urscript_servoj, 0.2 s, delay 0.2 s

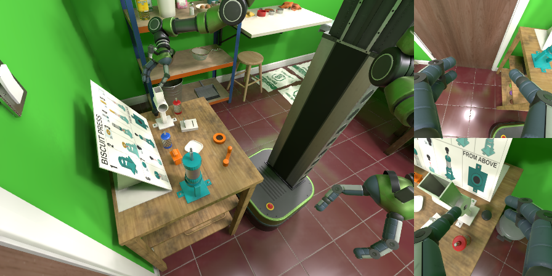R joints 46 23 55 49 -109 4, 545 -459 183, 64 30 -70, 43 -90 1, 67, tips 0 -43 146, 12 41 147, -12 41 147. L joints 51 -14 105 63 -102 19, 437 353 243, 81 -9 -57, -11 -99 0, 82, tips 0 50 146, 12 -49 147, -12 -49 147. Torso joints 817. Base. Camera 743 302 662, -36 -55 -76, -85 53 1
servoj([0.8113, 0.4007, 0.9649, 0.8543, -1.8955, 0.0651]) # right
rq_move(120) # right
set_thumb([0.000, -0.043, 0.146]) # right
set_index([0.012, 0.041, 0.147]) # right
set_middle([-0.012, 0.041, 0.147]) # right
servoj([0.8897, -0.2443, 1.8245, 1.1080, -1.7805, 0.3290]) # left
rq_move(90) # left
set_thumb([0.000, 0.050, 0.146]) # left
set_index([0.012, -0.049, 0.147]) # left
set_middle([-0.012, -0.049, 0.147]) # left
set_torso([0.817])
set_base([0.000, 0.000, 0.0000])

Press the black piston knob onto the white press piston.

servoj([0.8113, 0.4077, 0.9398, 0.8497, -1.8836, 0.0509]) # right
rq_move(119) # right
servoj([0.8884, -0.2426, 1.8098, 1.1056, -1.7736, 0.3178]) # left
rq_move(88) # left
set_torso([0.800])
set_base([0.000, 0.000, -0.0001])
